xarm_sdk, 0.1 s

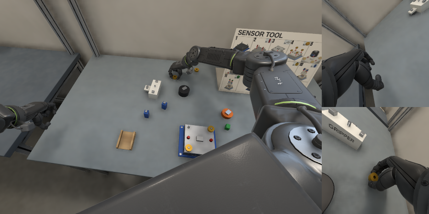R 615 -327 13, 0 -1 -100, 76 65 -1, 20, tips 13 23 104, 20 55 106, 5 56 105, -8 34 54, -18 33 49. L 491 256 132, 0 0 -100, -92 40 0, 20, tips 14 -17 90, 14 -62 92, 5 -36 62, -9 -34 55, -18 -32 50. Base. Head -23 57. Camera 118 -27 582, 50 -21 -84, -39 -92 0
right.set_servo_cartesian([614.7, -327.0, 13.0, -179.6, 0.2, 130.4])
right.set_gripper_position(210)
right.move_thumb(12.7, 23.2, 104.2)
right.move_index(20.4, 55.1, 105.5)
right.move_middle(5.2, 56.3, 104.9)
right.move_ring(-8.3, 33.7, 53.7)
right.move_little(-17.6, 32.9, 48.9)
left.set_servo_cartesian([491.4, 256.3, 131.8, -179.9, 0.0, -113.6])
left.set_gripper_position(207)
left.move_thumb(13.7, -16.9, 90.1)
left.move_index(13.9, -62.0, 91.6)
left.move_middle(5.3, -36.3, 62.0)
left.move_ring(-8.5, -34.0, 55.2)
left.move_little(-18.0, -32.4, 49.6)
base.move(0.0, 0.0, 0.0)
head.move(-22.8, 57.2)

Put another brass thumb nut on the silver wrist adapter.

right.set_servo_cartesian([610.1, -325.8, 29.0, -179.5, 0.1, 131.4])
right.set_gripper_position(52)
right.move_thumb(13.7, 38.2, 100.2)
right.move_index(18.9, 46.2, 102.5)
right.move_middle(5.2, 48.3, 101.9)
right.move_ring(-8.3, 33.7, 51.7)
right.move_little(-16.6, 32.9, 47.0)
left.set_servo_cartesian([491.4, 256.5, 131.7, -179.9, 0.0, -113.6])
left.set_gripper_position(214)
left.move_thumb(13.6, -16.1, 90.6)
left.move_index(14.6, -61.8, 91.3)
left.move_middle(5.3, -36.3, 62.2)
left.move_ring(-8.6, -34.0, 55.0)
left.move_little(-17.5, -32.4, 49.0)
base.move(0.1, 0.0, 0.0)
